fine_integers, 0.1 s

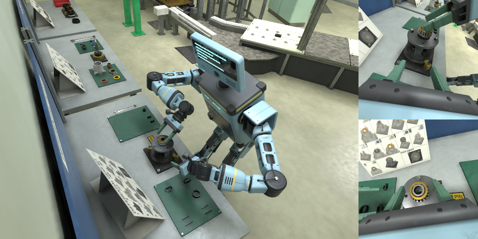R 497 0 167, 76 9 -64, 11 -99 -1, 70. L 483 155 122, 12 -85 -51, -99 -14 0, 64. Base. Camera 900 770 1134, -40 -60 -69, -86 51 5
49729,-38,16739,-27961,-1570,-13026,6987,48269,15491,12217,17225,-14933,9795,6416,0,0,0

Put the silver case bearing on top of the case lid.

48708,-2737,18961,-27998,-1556,-12995,6987,48255,15477,12234,17229,-14936,9796,6416,-20,-9,1
